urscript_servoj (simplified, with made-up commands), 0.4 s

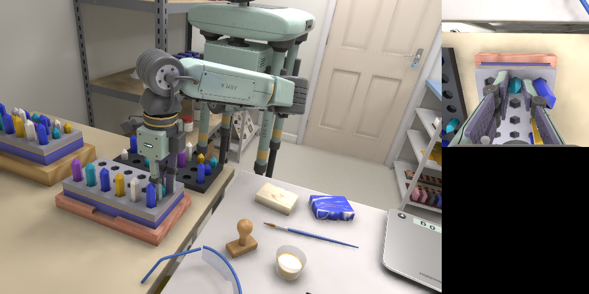R joints -55 109 79 85 71 103 52, 754 93 986, -1 0 -100, 100 7 -1, 21. Torso joints 603. Base. Camera 1185 398 1370, -82 -34 -47, -42 90 9
servoj([-0.9672, 1.8991, 1.3704, 1.4851, 1.2469, 1.7927, 0.9159])
rq_move(211)
set_torso([0.603])
set_base([0.000, 0.000, 0.0000])

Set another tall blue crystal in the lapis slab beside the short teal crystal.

servoj([-1.0980, 1.9557, 1.2677, 1.6212, 1.1509, 1.8339, 0.8208])
rq_move(203)
